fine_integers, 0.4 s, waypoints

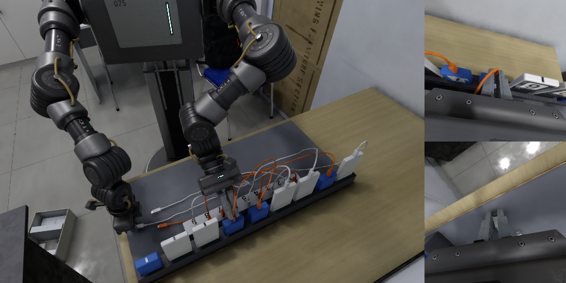R 614 -79 772, 0 0 -100, -99 -13 0, 11. L 654 223 887, 73 29 -62, 37 -93 0, 7. Base. Camera 975 181 1529, -68 0 -74, 5 100 -5
61429,-7854,77178,23615,-20670,-40,1078,65388,22345,88702,-26443,-5097,-12714,674,0,0,0

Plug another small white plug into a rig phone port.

61647,-7774,77010,23594,-20651,-70,0,65435,22453,88702,-26596,-5071,-12331,1874,0,0,1
